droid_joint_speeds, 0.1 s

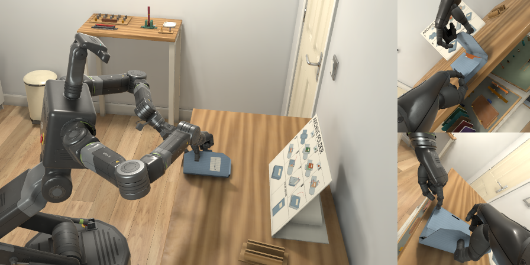R joints 126 69 -107 114 101 -44 -15, 526 -228 91, 24 4 -97, 55 82 17, 29, tips 16 16 107, 16 77 108, 6 44 74, -10 40 66, -21 39 60. L joints 94 21 -87 120 38 -69 66, 465 -86 11, 18 -15 -97, -75 62 -23, 0, tips 33 -78 95, 28 -110 121, 5 -40 64, -10 -38 59, -22 -38 55. Torso joints 143. Base. Camera 10 -1590 1098, 29 80 -53, 95 -32 5

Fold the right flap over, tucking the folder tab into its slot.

[0.00, -0.05, 0.01, -0.06, 0.09, -0.07, -0.07, 0.71, 0.000, 0.000, 0.000, 0.000, 0.000, 0.000, 0.000, 0.000, 0.000, 0.000, 0.000, 0.000, 0.000, 0.000, 0.000, 0.00, -0.01, 0.00, 0.01, -0.01, -0.02, 0.01, 1.00, 0.000, 0.000, 0.000, 0.000, 0.000, 0.000, 0.000, 0.000, 0.000, 0.000, 0.000, 0.000, 0.000, 0.000, 0.000, 0.002, 0.000, 0.000, 0.00]
